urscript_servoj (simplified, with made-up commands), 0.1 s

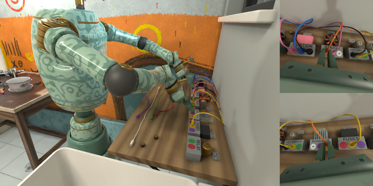R joints 75 32 -91 99 52 -84 106, 587 -135 67, 67 -3 -74, -4 -100 0, 10. L joints 76 36 -89 85 59 -52 60, 647 157 72, 63 -22 -74, -32 -95 0, 9. Torso joints 353. Base. Camera 415 -810 433, -9 91 -40, 100 10 0
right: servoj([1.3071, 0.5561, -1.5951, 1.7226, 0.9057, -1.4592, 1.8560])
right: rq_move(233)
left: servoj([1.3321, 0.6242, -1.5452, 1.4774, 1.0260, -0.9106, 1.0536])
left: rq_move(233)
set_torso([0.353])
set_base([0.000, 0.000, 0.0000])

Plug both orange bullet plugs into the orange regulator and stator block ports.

right: servoj([1.2984, 0.5541, -1.5975, 1.7162, 0.8934, -1.4511, 1.8565])
right: rq_move(255)
left: servoj([1.3257, 0.6180, -1.5477, 1.4704, 1.0163, -0.9125, 1.0559])
left: rq_move(255)
set_base([0.000, 0.000, -0.0002])
